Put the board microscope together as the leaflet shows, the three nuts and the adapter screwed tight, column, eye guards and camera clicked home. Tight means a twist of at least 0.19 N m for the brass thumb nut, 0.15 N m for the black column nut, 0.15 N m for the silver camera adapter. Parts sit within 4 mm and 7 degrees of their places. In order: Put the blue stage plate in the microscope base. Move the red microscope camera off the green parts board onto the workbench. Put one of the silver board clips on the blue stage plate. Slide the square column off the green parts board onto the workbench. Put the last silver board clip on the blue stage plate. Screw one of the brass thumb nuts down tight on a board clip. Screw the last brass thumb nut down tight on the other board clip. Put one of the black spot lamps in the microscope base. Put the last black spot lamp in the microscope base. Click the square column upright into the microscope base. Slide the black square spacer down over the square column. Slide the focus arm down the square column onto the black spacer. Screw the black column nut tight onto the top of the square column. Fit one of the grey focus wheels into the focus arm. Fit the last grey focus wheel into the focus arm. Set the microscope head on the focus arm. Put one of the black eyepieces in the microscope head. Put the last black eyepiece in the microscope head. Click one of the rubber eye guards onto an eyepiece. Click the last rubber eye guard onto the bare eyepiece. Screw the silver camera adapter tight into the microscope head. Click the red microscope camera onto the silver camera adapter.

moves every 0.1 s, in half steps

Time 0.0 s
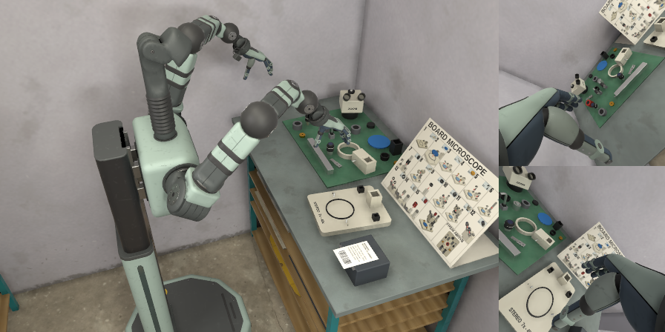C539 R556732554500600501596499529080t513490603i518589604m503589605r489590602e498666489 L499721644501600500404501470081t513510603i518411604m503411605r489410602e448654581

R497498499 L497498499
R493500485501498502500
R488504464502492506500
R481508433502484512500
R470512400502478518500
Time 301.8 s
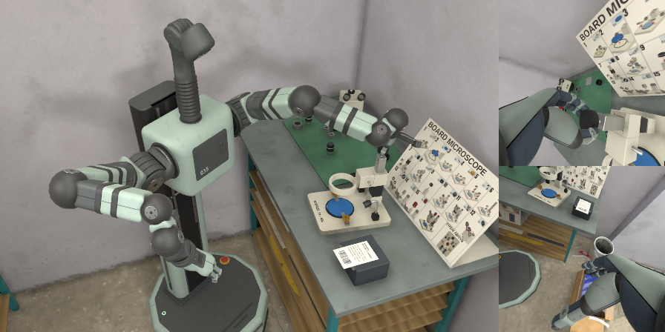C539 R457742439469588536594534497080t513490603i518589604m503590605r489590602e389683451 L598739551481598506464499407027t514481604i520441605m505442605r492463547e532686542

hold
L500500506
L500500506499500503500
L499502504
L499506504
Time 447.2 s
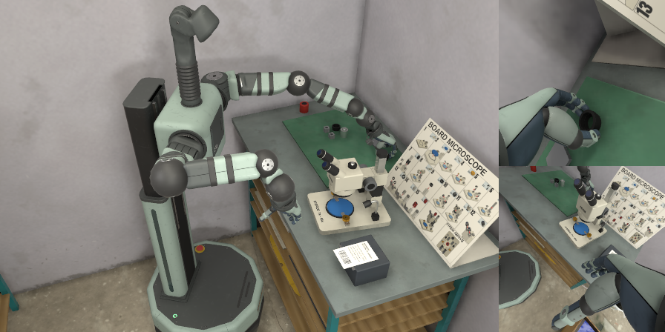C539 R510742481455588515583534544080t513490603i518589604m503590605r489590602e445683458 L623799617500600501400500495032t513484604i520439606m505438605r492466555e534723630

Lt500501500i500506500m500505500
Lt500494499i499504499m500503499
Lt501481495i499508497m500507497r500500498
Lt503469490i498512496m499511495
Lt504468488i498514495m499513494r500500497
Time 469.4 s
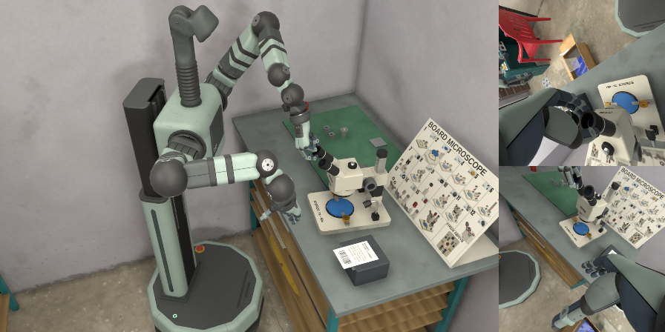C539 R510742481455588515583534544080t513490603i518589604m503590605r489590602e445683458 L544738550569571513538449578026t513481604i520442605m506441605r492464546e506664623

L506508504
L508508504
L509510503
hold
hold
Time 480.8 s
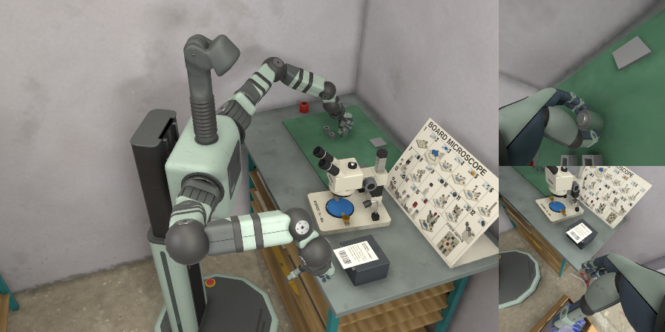C539 R525742432455588515583535544080t513490603i518589604m503590605r489590602e461683408 L588798657500600500432500426034t513484604i520438605m505437605r492466555e513713638

Lt500496500i500504500m500504500
Lt500496500i500505500m500504500
Lt500499500i500499500m500504500
Lt500496499i500502499m500501499
Lt501487497i499506499m500505499r500500498
Lt502479494i499511498m500508497
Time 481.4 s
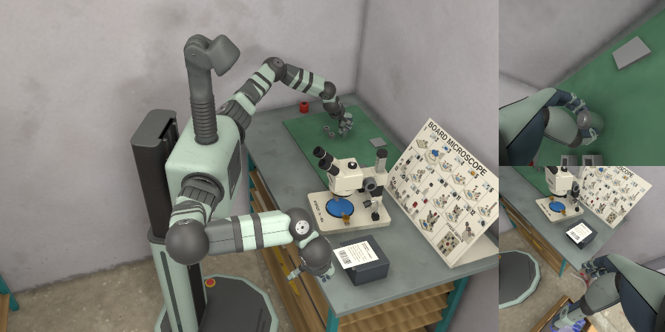C539 R525742432455588515583535544080t513490603i518589604m503590605r489590602e461683408 L588798657500600500432500426028t513481604i520441605m505441605r492466555e513713638

Lt502478494m500510497r500500497
Lt502478493i499512497m499511496
Lr500500498
L497496499r500500498
L497484499r500500498
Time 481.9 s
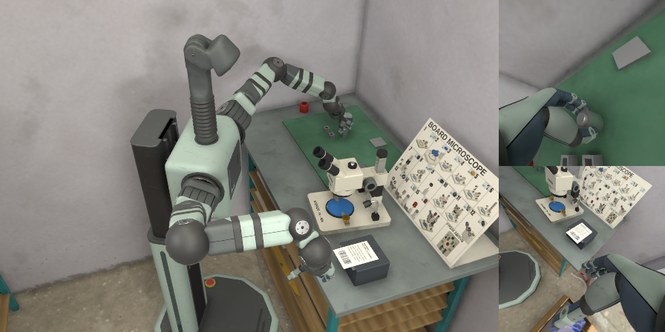C539 R525742432455588515583535544080t513490603i518589604m503590605r489590602e461683408 L588798657500600500432500426024t513479604i521442605m505441605r492466551e512713638

L497472499
L497468499r500500498e489500506
L496472499
L496482501
Lr500499499
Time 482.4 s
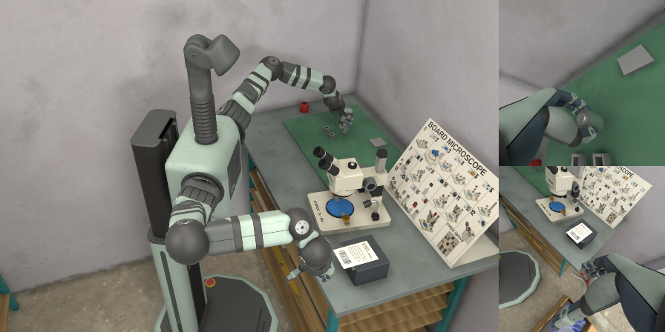C539 R525742432455588515583535544080t513490603i518589604m503590605r489590602e461683408 L588791657500600500432500426024t513479604i521442605m504441605r492466549e510713640

hold
hold
L503488482499502498500
L507474462496504495500r500499499
L511458438491506492500
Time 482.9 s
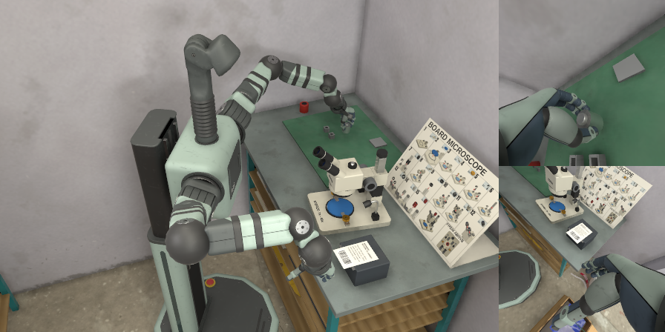C539 R525742432455588515583535544080t513490603i518589604m503590605r489590602e461683408 L589789654501600499431500427024t513479604i521442605m504441605r492465548e509712640

L516446417487508492500
L517438402487510492500
L515434395487510494500
L508434393488508495500
L503436390489508497500
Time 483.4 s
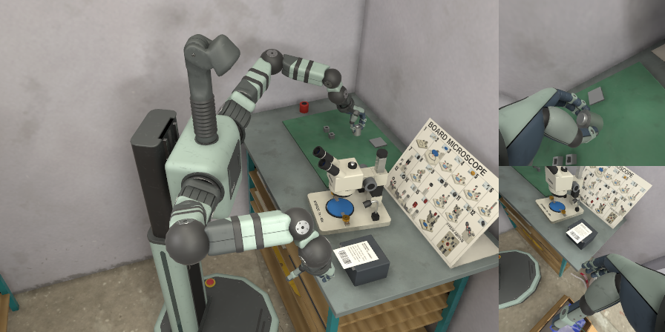C539 R525742432455588515583535544080t513490603i518589604m503590605r489590602e461683408 L594771624508599486425496434024t513479604i521442605m504441605r492464547e511705637

L498440389491508499500
L494440389492506501500
L489442388492502502500
L485444387495500504500
L478448385499498504500e533428424
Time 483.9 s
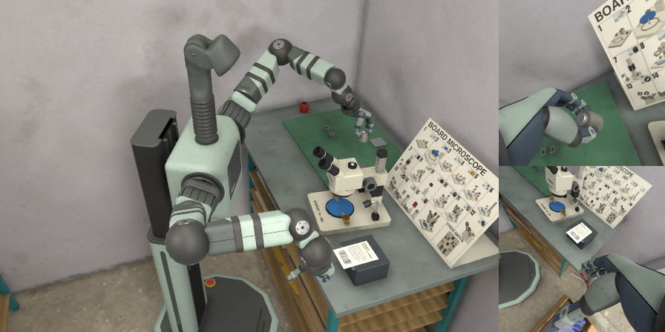C539 R525742432455588515583535544080t513490603i518589604m503590605r489590602e461683408 L592756593506598480423492437024t513479604i521442605m504441605r492464547e519690626

L472450385502496506500e525416406
L466450387504494507500e513408384
L461452386507490508500t501479493i498512496m501511496e504412368
L456454390511486507500e493424355
L453458393514482506500e485440349
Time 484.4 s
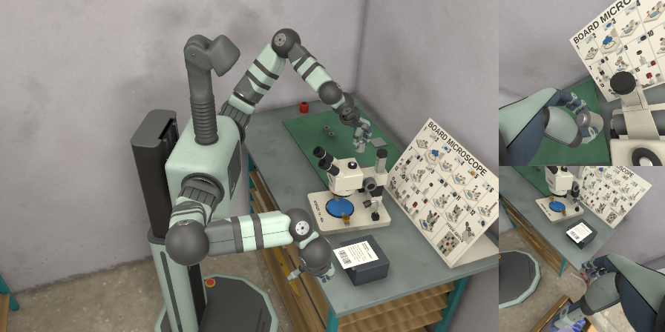C539 R525743431455588515583535544080t513490603i518589604m503590605r489590602e461683408 L582743563502599487430492429024t512479604i521443605m506441605r492464547e521667594

L455464405518480503500e478458352
L457472419519478500500e469472357
L468490445513484500500e474488393
L481506473506492500500e489500439
L494508494503496501500
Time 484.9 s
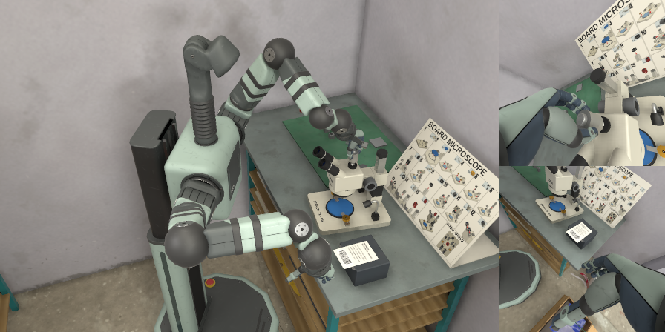C539 R525743431455588515583534544080t513490603i518589604m503590605r489590602e461683408 L574740546502600500441501419025t512479604i521443605m506441605r492464547e514660563

Lt504478493
hold
hold
L496498501
hold
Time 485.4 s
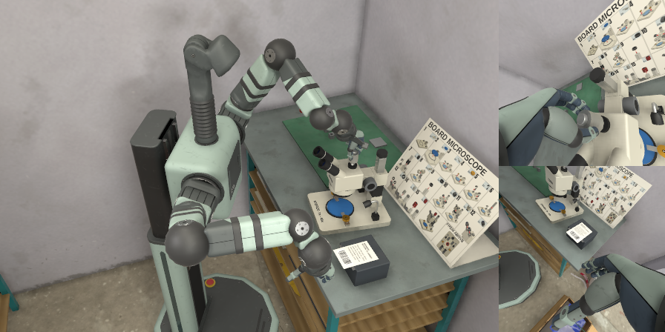C539 R525743431455588515583534544080t513490603i518589604m503590605r489590602e461683408 L574740546502600500441501419025t513479604i521442605m506441605r492464547e514660562

L499502504
L502510506501500502500
L502512506
hold
hold
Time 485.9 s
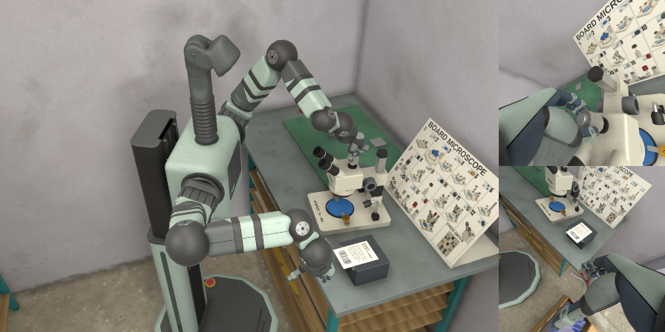C539 R525743431455588515583534544080t513490603i518589604m503590605r489590602e461683408 L574742547501600500441500419025t513479604i521442605m506441605r492464547e516661562

L497498503
hold
hold
R499498503
L499500504
L498500507
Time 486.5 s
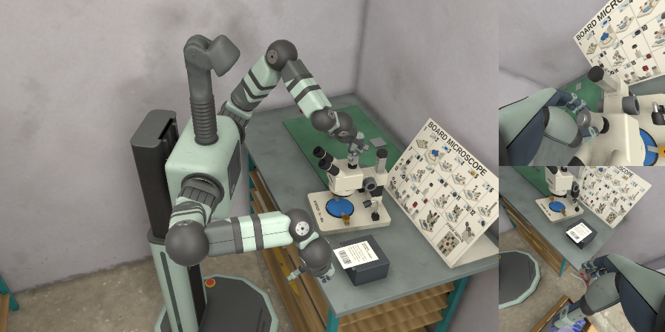C539 R525743431455588515583534544080t513490603i518589604m503590605r489590602e461683408 L574742547501600500441501419025t513479604i521442605m506441605r492464547e516661562

L497500505
hold
hold
L498500501
L498502501499500503500
L499504503
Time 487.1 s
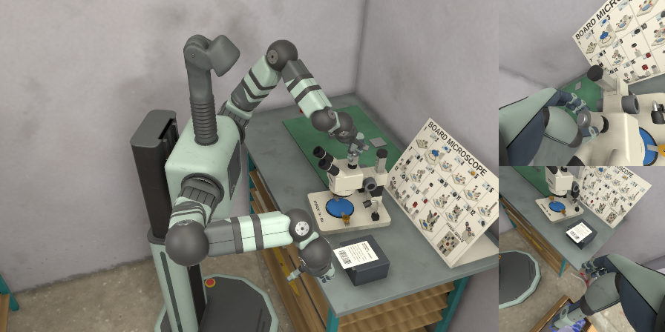C539 R525743431455588515583534544080t513490603i518589604m503590605r489590602e461683408 L574743547500600500441499419025t513479604i521442605m506441605r492464547e516661562

L499504503
L499506503
hold
L499502503
hold
L499500503
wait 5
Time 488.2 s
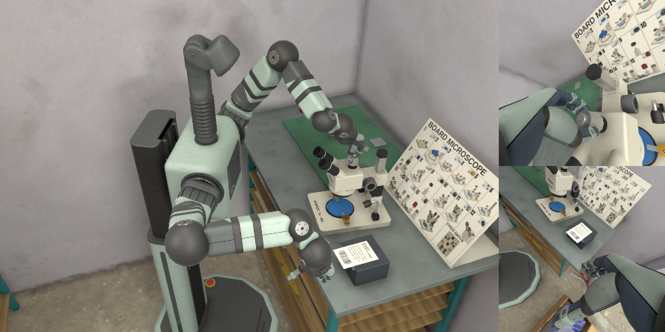C539 R525742431455588515583534544080t513490603i518589604m503590605r489590602e461683408 L574744547500600500441500419025t513479604i521443605m506442605r492464547e517662562

L499500503500504500500
L499500503500524500500
L499500503500548500500
L499500503498576501500
L499502503499600503500
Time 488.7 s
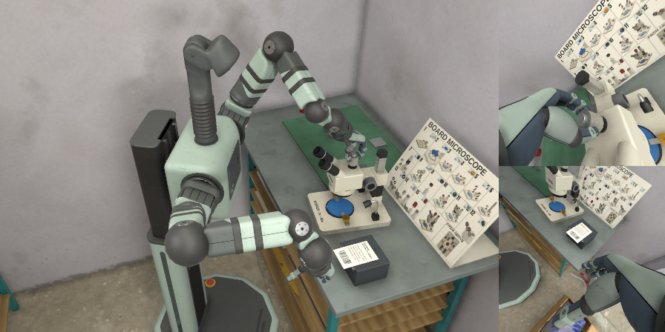C539 R525743431455588515583534544080t513490603i518589604m503590605r489590602e461683408 L574744547499600500417499444025t513479604i520443605m506442605r492464547e514659572

L499502503499610503500
L499500503499610503500
L498500501498610501500
L498500501498612501500e506556622
L498500501500612500500
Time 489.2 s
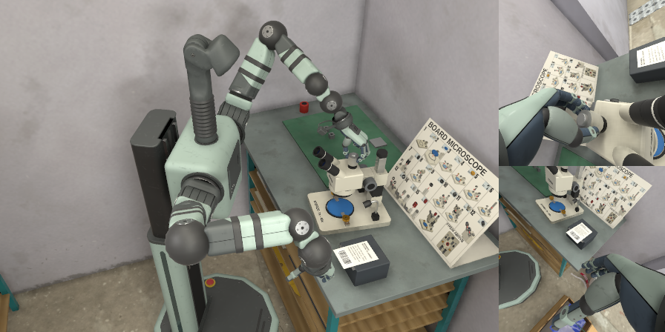C539 R525742432455588515583534544080t513490603i518589604m503590605r489590602e461683408 L574744547498600501409498542025t514480604i520443605m506442604r492464547e511665605

L498500501500612500500
L498500501501612502500
L498500501501612502500
L496500501498612501500
L496500501498612501500
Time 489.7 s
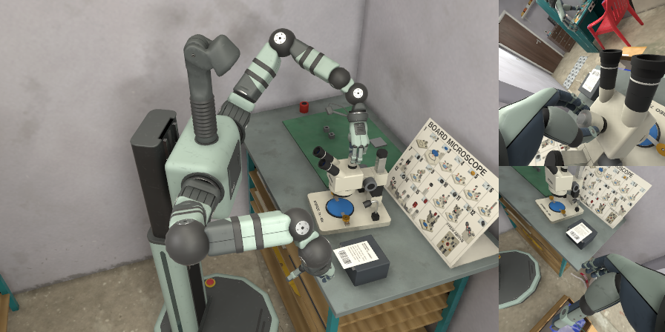C539 R525742431455588515583534544080t513490603i518589604m503590605r489590602e461683408 L574744548500600502502498600025t514479604i520443605m506442604r492464547e519674611

L496500501500612500500
L496500501501610502500
L496500501501610502500
L496500501501612502500
L496500501501610502500
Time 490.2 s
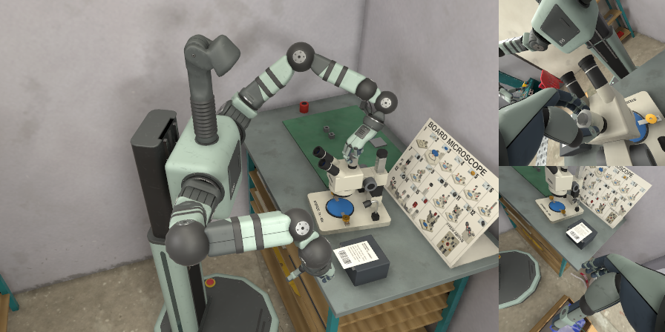C539 R525743431455588515583534544080t513490603i518589604m503590605r489590602e461683408 L574744548501600502582498557025t514479604i520443605m506442604r492464547e532675587

L496500501499610503500
L497500503499610503500
L499500503500610500500t500477493e494502395
L499500503500610500500
L499500503501608502500
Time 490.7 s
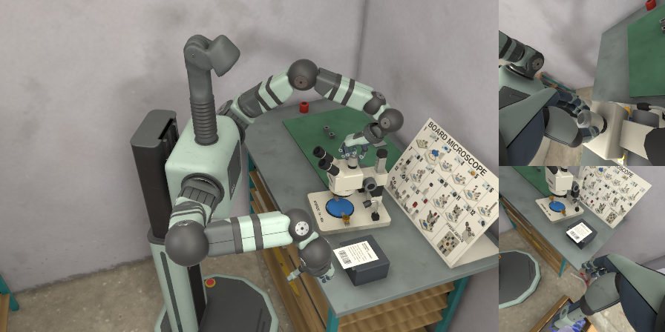C539 R525742431455588515583534544080t513490603i518589604m503590605r489590602e461683408 L574744547502600501586499448025t514479604i520442605m506442605r492464547e531675559

L499502503501592502500e473510410
L499502503498570501500e482518430
L499500503498540501500
hold
hold
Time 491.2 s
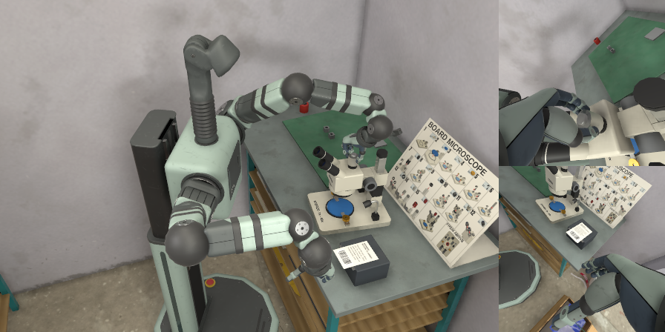C539 R525742431455588515583534544080t513490603i518589604m503590605r489590602e461683408 L574744547502600500556499417024t513479604i521442605m506442605r492464547e526677543

hold
L499502503500496500500t500483495i498508498m500508497
L499502503500490500500t500494499i499503500m500503500
L497500503500476500500t500501500i500499500m500500501
L497500503500460500500m500500499
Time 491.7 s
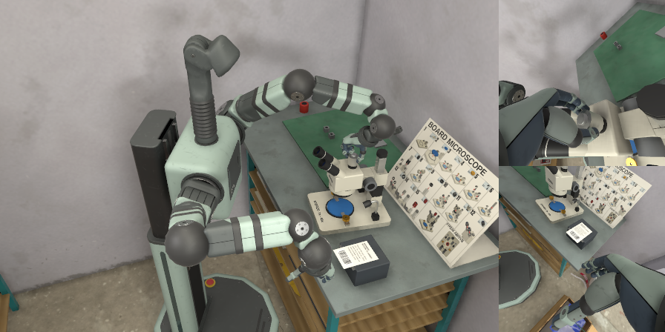C539 R525743431455588515583534544080t513490603i518589604m503590605r489590602e461683408 L574744547502600500566499425028t512481605i521441605m506440606r492464547e528677547

L499502503500432500500t501501500m500500499
L499500503500406500500i500499500m500499499
L497498503499394498500t501503500i500497500m500498500
L496498501499392498500t500505500i500495500m500495500r500501502
L496496501500392500500t500504500r500501504
